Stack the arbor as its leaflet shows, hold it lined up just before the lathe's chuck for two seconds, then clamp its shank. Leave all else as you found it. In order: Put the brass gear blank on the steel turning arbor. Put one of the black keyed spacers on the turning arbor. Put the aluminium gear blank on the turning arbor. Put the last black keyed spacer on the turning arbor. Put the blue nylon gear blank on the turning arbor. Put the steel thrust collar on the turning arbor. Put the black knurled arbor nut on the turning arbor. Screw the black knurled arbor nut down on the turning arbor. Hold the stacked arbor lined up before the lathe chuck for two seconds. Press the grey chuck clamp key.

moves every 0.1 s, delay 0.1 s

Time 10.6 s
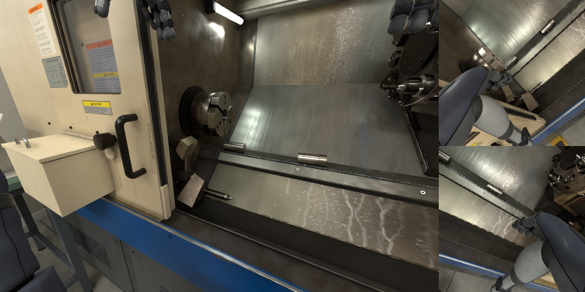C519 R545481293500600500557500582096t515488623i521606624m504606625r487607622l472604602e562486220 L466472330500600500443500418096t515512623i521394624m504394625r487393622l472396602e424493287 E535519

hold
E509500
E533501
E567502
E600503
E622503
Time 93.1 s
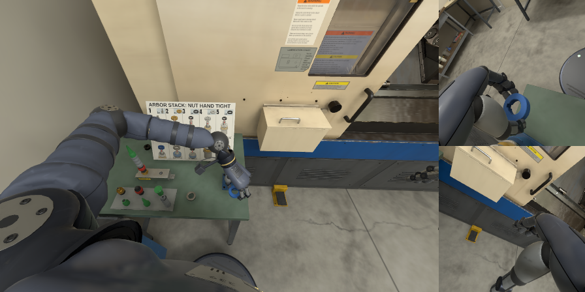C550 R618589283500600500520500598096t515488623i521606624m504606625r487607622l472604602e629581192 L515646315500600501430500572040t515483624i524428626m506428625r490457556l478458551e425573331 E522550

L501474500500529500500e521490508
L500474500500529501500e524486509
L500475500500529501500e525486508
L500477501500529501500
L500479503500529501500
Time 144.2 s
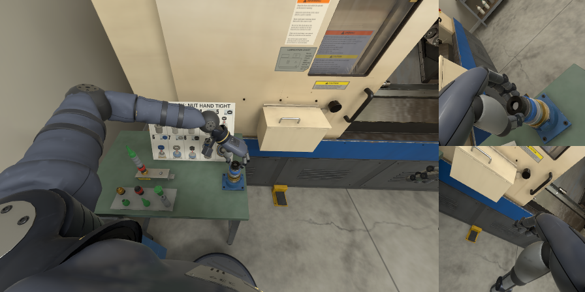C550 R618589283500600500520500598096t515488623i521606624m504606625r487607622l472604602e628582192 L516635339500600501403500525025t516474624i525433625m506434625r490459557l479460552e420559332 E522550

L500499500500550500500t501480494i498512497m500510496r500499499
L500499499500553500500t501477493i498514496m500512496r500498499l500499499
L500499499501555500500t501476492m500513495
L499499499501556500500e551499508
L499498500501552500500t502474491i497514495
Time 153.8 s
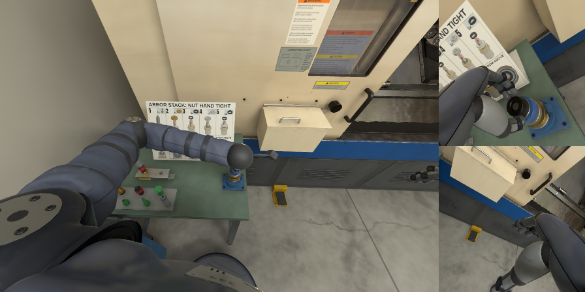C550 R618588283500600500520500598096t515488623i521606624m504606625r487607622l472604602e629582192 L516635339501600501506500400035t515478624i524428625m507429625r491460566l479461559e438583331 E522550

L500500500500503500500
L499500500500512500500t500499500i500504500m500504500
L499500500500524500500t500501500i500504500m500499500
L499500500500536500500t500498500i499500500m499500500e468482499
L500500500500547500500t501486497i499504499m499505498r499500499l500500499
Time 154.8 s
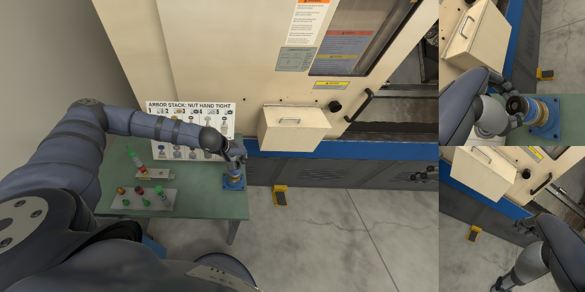C550 R618589283500600500520500598096t515488623i521606624m504606625r487607622l472604602e629582192 L516636339500600500411500455026t516473624i524433625m506432625r490460562l479461556e417567329 E522550

L499499500500532499500r500500497l500500498e504475505
L500499501500530499500
L500499501500529500500r500499498l500499498e508494504
L500499501500529500500e506513501
L500499501500532500500e507529499
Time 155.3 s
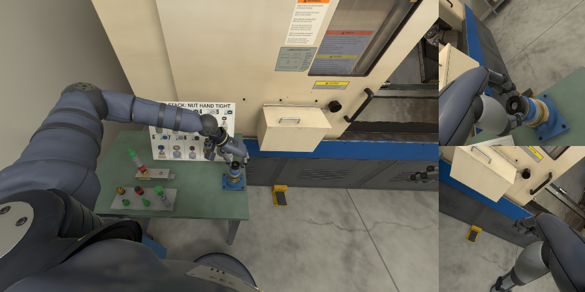C550 R618589283500600500520500598096t515488623i521606624m504606625r487607622l472604602e628582193 L516636339500600501401500510025t516473624i524433625m505433625r491460558l479460553e419558332 E522550

L500499501500540500500r499499499l500499499e515530501
L501499501500548500500
L501499500500553500500
L501499500500555500500r500499499l500499499
L501498500500556501500e553500509
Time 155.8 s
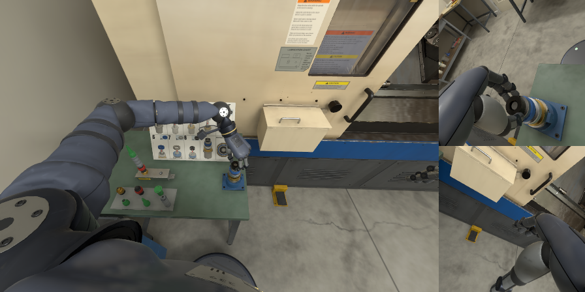C550 R618588283500600500520500598096t515488623i521606624m504606625r487607622l472604602e629582192 L516636339501600501440500580025t516473624i524433625m505433625r490459557l478459551e430569333 E522550

L501498500500555501500
L501498499500545501500e544492504
L500498499500533501500
L500498499500518501500
hold
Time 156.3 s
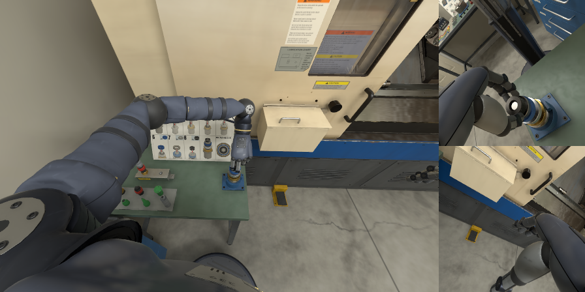C550 R618589283500600500520500598096t515488623i521606624m504606625r487607622l472604602e628582192 L516636339501600500515500599025t516473624i524433625m505433625r490458556l478458551e452568336 E522550

L500498499500501500500
hold
Lt500480494i498510497m501510497r500499500
L500499499500498500500t500493498i499504499m500503499
L500499499500495500500t500501500i500499500m500499500r500501500
L500499500500484500500t500502500i500498500m499498500r500501500e488498501
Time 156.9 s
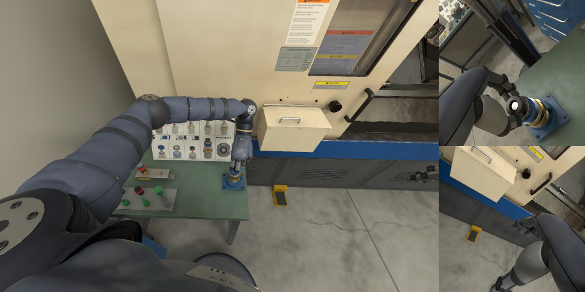C550 R618589283500600500520500598096t515488623i521606624m504606625r487607622l472604602e628582192 L516636339501600500515500599026t515474624i524433625m506432625r490457556l478458551e453568336 E522550

L500500500500472500500t500502500i500497500m500497500
L499500500500459500500t500502500i500497500m500497500
L499500500500449500500m500499500e452501495
L498500500500445499500
L498500500499445499500t500501500r500501502l500501501e452494491
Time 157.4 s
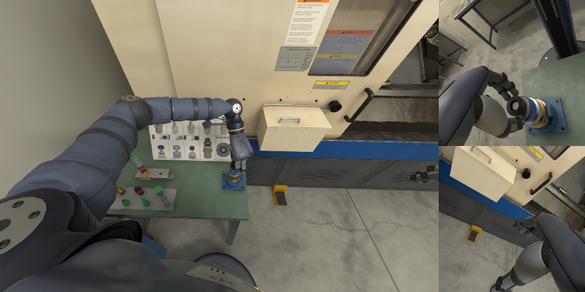C550 R618589283500600500520500598096t515488623i521606624m504606625r487607622l472604602e628582192 L516636339500600501458499591034t515478624i524429625m505429625r490458556l478458551e438569335 E522550

L499500500499450499500m501499500r500501506l501502505
L500499500500456499500r500501505l500502504e470485493
L501500500500461499500
L501500499500466499500r500500502l501502503
L500500499500470500500r500500502e492484499
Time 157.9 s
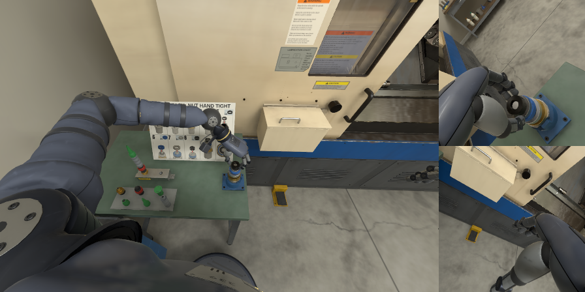C550 R618589283500600500520500598096t515488623i521606624m504606625r487607622l472604602e629582192 L516636339500600501403500525035t515478624i524428625m506428625r490460561l478460555e420563331 E522550

L499500499500471500500r500500502e497487500
L499500499499470500500r500500502l500500502
L500500499499469499500r500500502
L500500500500467500500r500500502
L501500501500464500500l500499501
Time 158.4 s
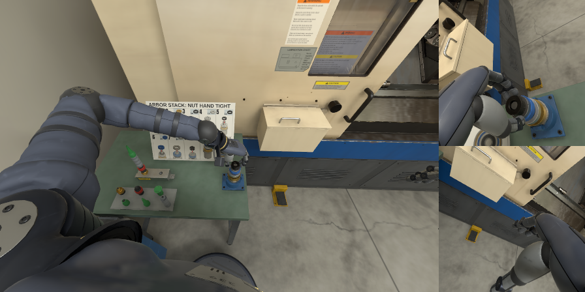C550 R618589283500600500520500598096t515488623i521606624m504606625r487607622l472604602e628582192 L516636339500600500405500470035t515478624i524428625m506428625r490460565l479462559e416561330 E522550

L501500501500456500500e514525501
L501500501500448500500
L501499501500445500500e538526506
L501500500500447500500
L500500499500456501500e541518504
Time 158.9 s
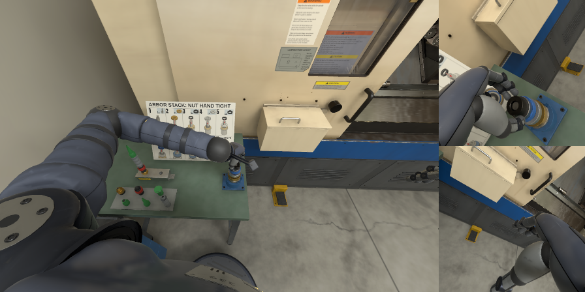C550 R618589283500600500520500598096t515488623i521606624m504606625r487607622l472604602e629582192 L516635339501600499459500409035t515478624i524428625m506428625r490460566l479461560e426574331 E522550

L500500499500468501500
L500500500500484501500
L499501500500495501500
hold
L499500500500500501500
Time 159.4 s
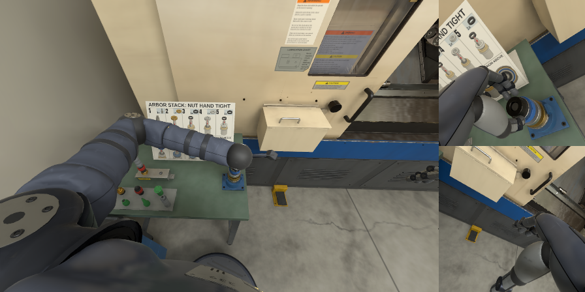C550 R618589283500600500520500598096t515488623i521606624m504606625r487607622l472604602e628582192 L516635339502600500506500400035t515478624i524428625m506428625r490460566l479461560e438580332 E522550

hold
hold
L500500500500502500500t500495500i500505500m500505500
L500500500500506500500
L500500500500516500500t500495500i500505500m500505500
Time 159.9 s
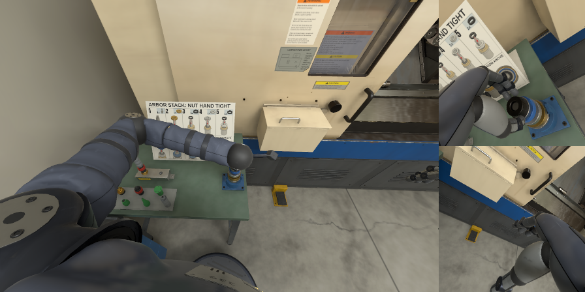C550 R618589283500600500520500598096t515488623i521606624m504606625r487607622l472604602e628582192 L516635339501600500505500400033t515477624i524430625m506429625r490460566l479461560e438580332 E522550

L499500500500528500500t500501500i499500500m500505500e475486500
L499500500500539500500t500490498i499504499m500504499r500500499l500500499
L500500500500546500500t501479494i498510497m500508496r500500497l500500497
L500500499500550499500t502470490i498514496m500511495l501500497e464476494
L500500499500550499500r500500497
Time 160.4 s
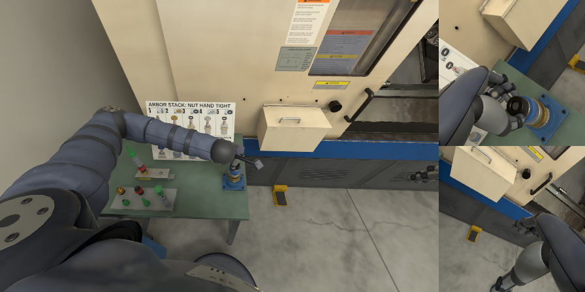C550 R618588283500600500520500598096t515488623i521606624m504606625r487607622l472604602e629582192 L516636339500600500451500413027t516475624i524433625m506434625r490460565l478461558e425573331 E522550

L500500499500545499500i498515496m500513495r500500497l501499498e484471499
L500499499500540500500l501500498
L500499500500536500500r500500497l500500498
L500499500500531499500l500500498e507474505
L499499500500527499500t502473490r500499497l500500498
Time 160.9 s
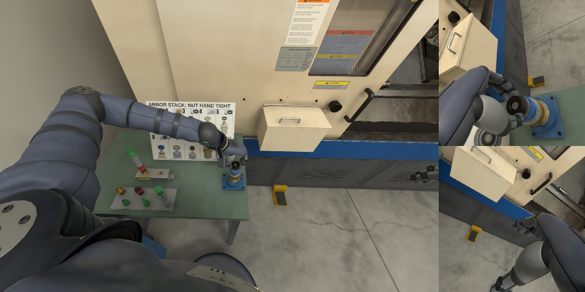C550 R618589283500600500520500598096t515488623i521606624m504606625r487607622l472604602e628582192 L516636339500600500403500475025t515474624i524433625m506434625r491460560l479461555e418558331 E522550

L500499500501526500500
L500499500501529500500r499499498l500499498e503518500
L500499500500533500500e503536498
L499499500500537500500
L500499500500542500500r500499499l500499499
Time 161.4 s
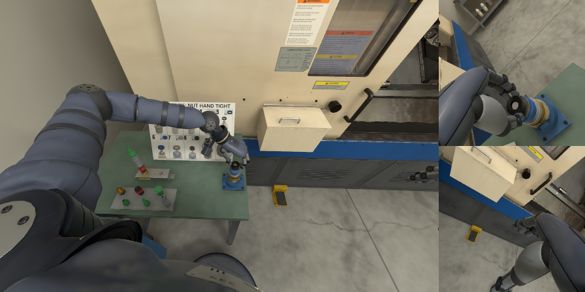C550 R618589283500600500520500598096t515488623i521606624m504606625r487607622l472604602e628582192 L516636339500600501404500527025t516473624i524433626m506433625r490459557l479460552e421561332 E522550

L500499500500547500500
L500499499501550500500
L500499499501550500500
L499499499501543500500e540500506
L499499499501534501500
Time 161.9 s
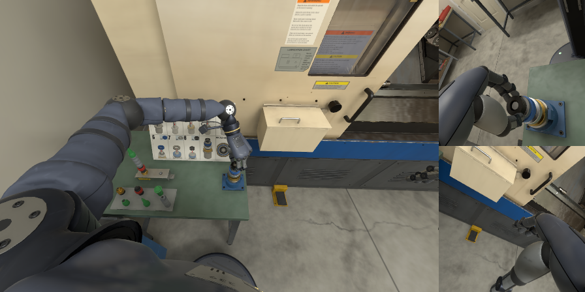C550 R618589283500600500520500598096t515488623i521606624m504606625r487607622l472604602e628582192 L516636339501600500457500590025t516473624i524433626m506433625r490458556l478459551e438569335 E522550

L500498499501520501500
L500498500500508501500
hold
hold
hold
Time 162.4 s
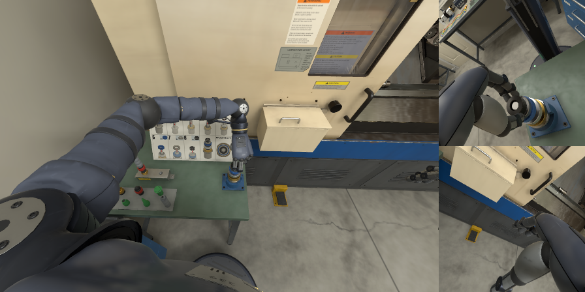C550 R618589283500600500520500598096t515488623i521606624m504606625r487607622l472604602e628582192 L516636339501600500489500599025t516474624i524433626m506434625r490458556l478459551e447568336 E522550

hold
hold
L499497500
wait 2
L499497499501519500500t502469488i498517494m499515493r500499500
L499497499501536500500t502464485i498520493m499518492e530493501
L500497500500527500500i497520493
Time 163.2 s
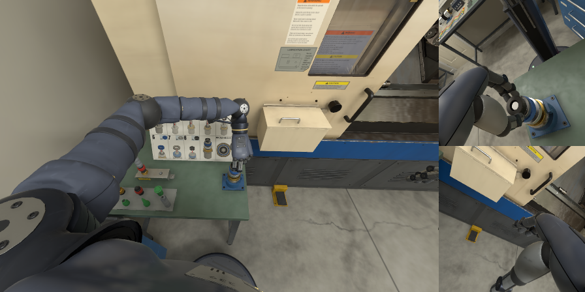C550 R618589283500600500520500598096t515488623i521606624m504606625r487607622l472604602e629582192 L516636339501600500499500600025t515473624i524433626m506434625r490458556l478459551e450568336 E522550

L500497500500510500500t503463484
hold
hold
L499497500501498500500t503471489i498515495m500514494
L500497500501494500500t501490498i499505499m500505499
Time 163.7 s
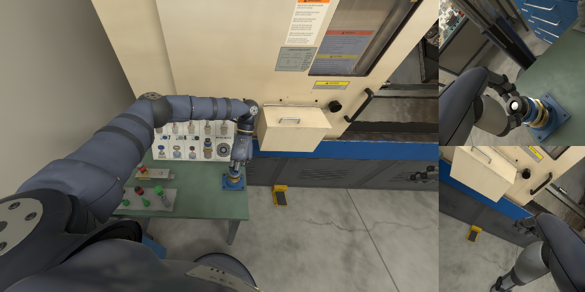C550 R618589283500600500520500598096t515488623i521606624m504606625r487607622l472604602e629582192 L516636339501600500524500597025t514473624i524434625m505434625r490457556l478459551e456567336 E522550

L500497500500484500500t501501500i500499500m500499500
L499498500500473500500t501502500i500498500m500498500
L499499500500465500500t501503500i500497500m500497500e470500500
L499500500499461499500t500504500i500497500m500497500
L499500500499460499500t501504500i499497500m501496500r500501502l500500503
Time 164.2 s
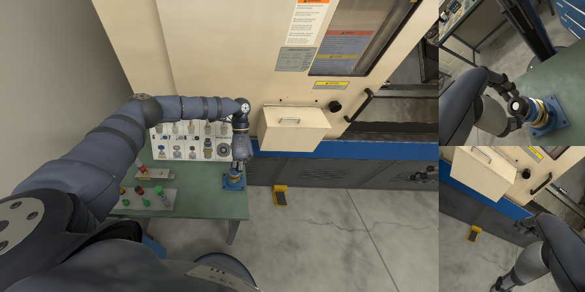C550 R618589283500600500520500598096t515488623i521606624m504606625r487607622l472604602e629582193 L516635339500600501488499599031t514476624i524430626m505431626r490457556l478459551e447567336 E522550

L499501499499460500500t500502500i499499500m501498500r500502506l500501503
L500501499500460500500m501500500r500501504l501502506e465496494
L500500499500461499500t500499500l500501503
L499499500500465499500r500500502
L499500499499471499500l500500502
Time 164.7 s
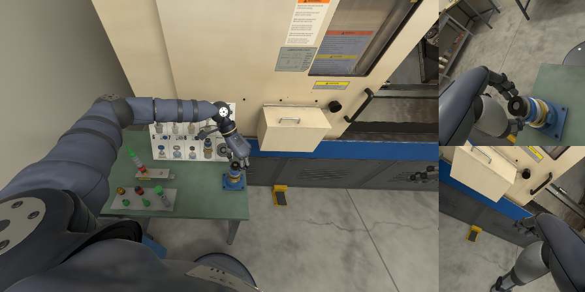C550 R618589283500600500520500598096t515488623i521606624m504606625r487607622l472604602e629582192 L516635339500600501424500565036t515479624i523428626m506428626r490459561l478460556e428567333 E522550

L500500500499483499500r500500502
Lr500500502
Lr500500502l501500501
Lr500500502l501500501
L500500499
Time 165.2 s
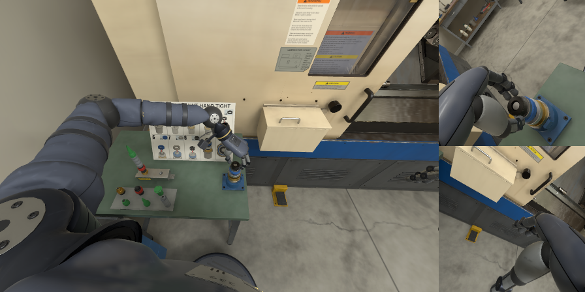C550 R618589283500600500520500598096t515488623i521606624m504606625r487607622l472604602e628582192 L516635339501600500409501542035t515479624i523428626m506428626r490459564l478460558e422566332 E522550

Lr500501501l500501501
Lt500495500i500506500m500506500r500501501
L500500500501501500500
L500500500501503500500t500495500i500506500m500506500
L500500500500504500500t501493499i500505499m500504499
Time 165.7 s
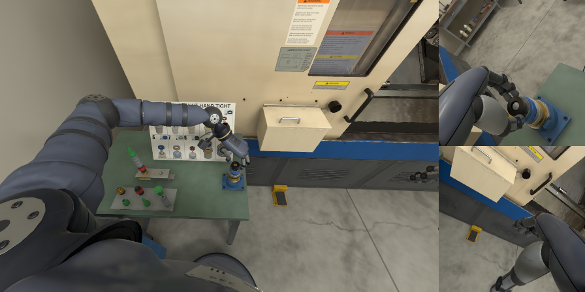C550 R618589283500600500520500598096t515488623i521606624m504606625r487607622l472604602e629582192 L516635339501600500409501542030t515476624i524432626m506432626r490460566l479461560e422566332 E522550

L499500501500507501500t502478493i499511496m499510495r500500498l500499498e505499502
L499500501500512500500t504465486i498518493m499516492r500500497l501500497
L500500500500517500500t503465486i497519493m499516492r500500497l501499497
L499499500500521500500t502468487m500516493r500500497l501499497
L499499500500522500500t502466486i497520493m500516493r500500497e518501505
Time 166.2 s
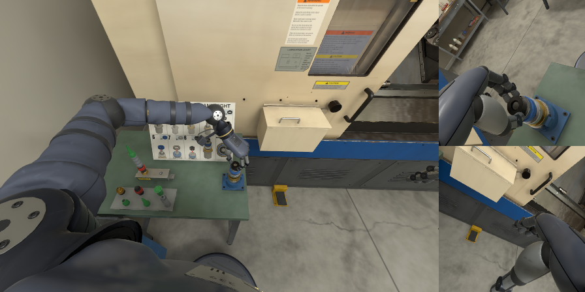C550 R618589283500600500520500598096t515488623i521606624m504606625r487607622l472604602e628582192 L516635339501600500419501558025t517473624i524433625m505434625r490460563l479461557e425567333 E522550

L500499500500520500500t501465485i497521493m501517493r500500497l500500498
L500499499500515500500r500500497l500500498
Ll500500498
Lr500499497l500499498
hold
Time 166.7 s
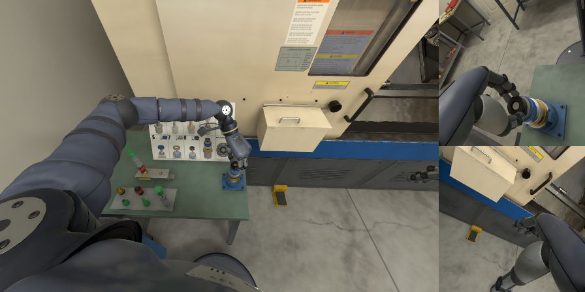C550 R618589283500600500520500598096t515488623i521606624m504606625r487607622l472604602e628582192 L516635339501600500439501579025t517473624i524433625m506434625r491460559l479460553e432568334 E522550

hold
L500500499501520501500t500465485r499499499l500499499
L500500499501536501500
L500499500500528500500e526498504
R500500500 L499499500r500498499
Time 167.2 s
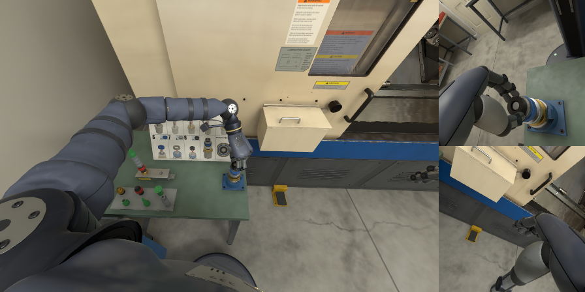C550 R618588283500600500520500598096t515488623i521606624m504606625r487607622l472604602e629582192 L516635339501600501461500592025t517473624i524433625m506434625r490458556l478458551e439568335 E522550

hold
hold
Lt498465485
Lt498473490i498516495m500513495
R500500499 L499500499500499501500t499490498i499505499m500505499
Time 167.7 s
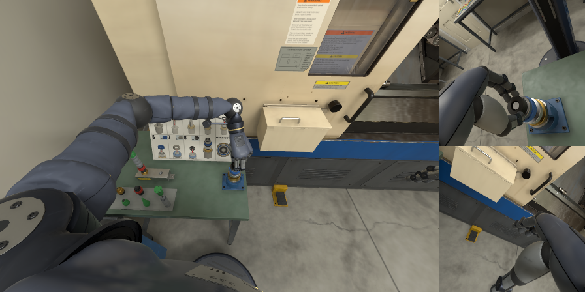C550 R618588283500600500520500598096t515488623i521606624m504606625r487607622l472604602e629582192 L516635339501600500470500595025t517473624i524433625m506434625r490457556l478458551e442567336 E522550

L499500500500495500500t500501500i500499500m500499500
L499500500500484500500t500502500i500498500m500498500
L499500500500472500500t500502500i500497500m500497500
L499500500500462500500t501503500i500496500m500496500e466497494
L499499500500458499500t499504500m500496500r500502504l501502502
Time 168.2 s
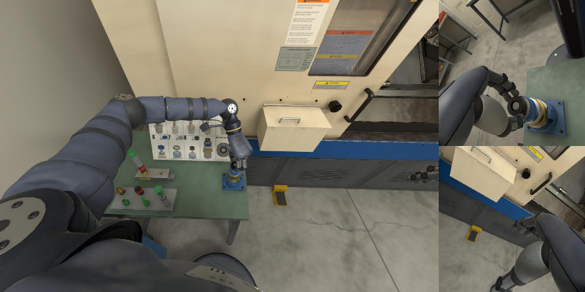C550 R618589283500600500520500598096t515488623i521606624m504606625r487607622l472604602e628582192 L516635339500600500449500586031t517476624i524430626m506431626r490457556l478458551e436568335 E522550

L500499500500462499500t498502500i499500500l501503503
L500499499499470499500m500500499r500502507l500502505e478491495
L501499499499483499500i500501500m500501500r500500504
L501500500500494500500m500501500r500500504l500500502
L500500500500499500500l501500502
